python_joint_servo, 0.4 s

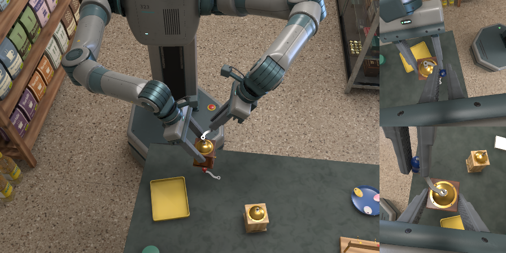R joints 95 0 -77 61 99 -76 -22, 708 188 183, 6 49 -87, 99 -12 0, 65. L joints -55 141 61 75 144 -80 -71, 666 225 263, -6 -49 -87, -99 13 -1, 15. Torso joints 589. Camera 1393 226 1201, -60 -6 -80, -6 100 -3
right.servo_j([1.661, 0.006, -1.341, 1.056, 1.727, -1.325, -0.392])
right.gripper.move(0.065)
left.servo_j([-0.967, 2.456, 1.057, 1.314, 2.514, -1.397, -1.233])
left.gripper.move(0.015)
torso.move(0.589)

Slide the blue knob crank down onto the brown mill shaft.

right.servo_j([1.661, 0.007, -1.341, 1.059, 1.727, -1.325, -0.391])
right.gripper.move(0.054)
left.servo_j([-0.878, 2.447, 1.009, 1.472, 2.365, -1.268, -1.158])
left.gripper.move(0.000)
